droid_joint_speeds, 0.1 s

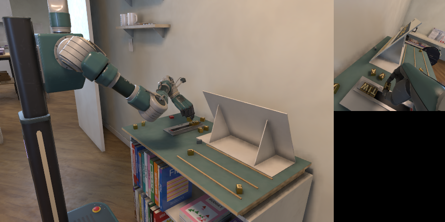R joints 47 17 -55 81 5 -111 131, 619 -130 134, 33 0 -94, 3 -100 1, 11, tips 15 27 124, 16 63 125, 7 45 62, -10 42 56, -22 42 51. Torso joints 653. Base. Camera -161 -1015 569, 55 77 -32, 81 -58 -1

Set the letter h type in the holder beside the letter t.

[-0.04, -0.16, 0.03, -0.31, -0.08, 0.16, 0.18, 1.00, 0.000, 0.000, 0.000, 0.000, 0.000, 0.000, 0.000, 0.000, 0.000, 0.000, 0.000, 0.000, 0.000, 0.000, 0.000, -0.002, 0.000, 0.000, 0.00]
